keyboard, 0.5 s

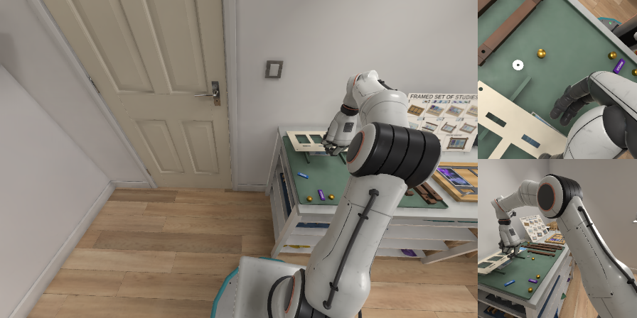R 455 501 626, 0 79 61, 0 61 -79, 60, tips 22 26 176, 34 107 178, 9 107 178, -14 57 93, -31 56 85. Base. Camera 609, 0 71 70, 100 0 0

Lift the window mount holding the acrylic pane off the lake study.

> d1 f15 s1 x1
